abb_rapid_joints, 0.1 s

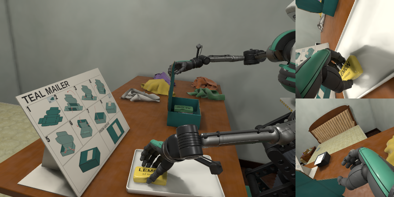R joints 59 65 -59 100 71 -17 78, 628 -192 201, 31 85 -42, 94 -34 0, 31, tips 15 24 124, 21 70 125, 4 70 125, -13 70 122, -27 72 110. L joints 47 53 -25 47 101 -71 -122, 582 498 23, 49 8 -87, -16 99 1, 38, tips 15 -19 124, 21 -73 125, 4 -73 125, -13 -68 121, -28 -70 110. Torso joints 235. Base. Camera 478 1004 434, 23 -92 -32, -96 -26 5
T_ROB_R: MoveAbsJ [59.0,64.9,-59.4,100.3,70.5,-17.1,77.9], vmax, fine, tool0;
T_ROB_R: g_MoveTo 30.9;
T_ROB_R: Set_thumb [14.9,24.0,124.4];
T_ROB_R: Set_index [21.0,69.7,125.1];
T_ROB_R: Set_middle [3.7,70.0,125.3];
T_ROB_R: Set_ring [-12.9,70.3,121.7];
T_ROB_R: Set_little [-27.3,72.5,109.6];
T_ROB_L: MoveAbsJ [47.0,52.9,-24.6,47.0,100.9,-71.1,-122.4], vmax, fine, tool0;
T_ROB_L: g_MoveTo 38.5;
T_ROB_L: Set_thumb [15.3,-19.2,124.4];
T_ROB_L: Set_index [20.9,-72.8,124.9];
T_ROB_L: Set_middle [4.0,-72.7,125.4];
T_ROB_L: Set_ring [-12.7,-67.6,121.3];
T_ROB_L: Set_little [-27.9,-69.8,109.7];
Set_torso [234.6];
Set_base [0.0,0.0,0.0];

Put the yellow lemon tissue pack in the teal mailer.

T_ROB_R: MoveAbsJ [58.9,65.0,-59.3,100.4,70.5,-17.0,78.0], vmax, fine, tool0;
T_ROB_R: g_MoveTo 30.8;
T_ROB_R: Set_thumb [14.9,23.5,124.4];
T_ROB_R: Set_index [21.0,70.3,125.1];
T_ROB_R: Set_middle [3.7,70.6,125.3];
T_ROB_R: Set_ring [-12.9,70.9,121.7];
T_ROB_R: Set_little [-27.3,72.3,109.6];
T_ROB_L: MoveAbsJ [45.9,56.1,-23.5,53.9,101.1,-71.9,-116.9], vmax, fine, tool0;
T_ROB_L: g_MoveTo 23.8;
T_ROB_L: Set_thumb [15.3,-21.6,123.6];
T_ROB_L: Set_index [20.9,-71.4,124.6];
T_ROB_L: Set_middle [4.0,-71.4,125.2];
T_ROB_L: Set_ring [-12.7,-66.6,121.3];
T_ROB_L: Set_little [-27.9,-68.8,109.7];
Set_base [0.1,-0.1,0.0];
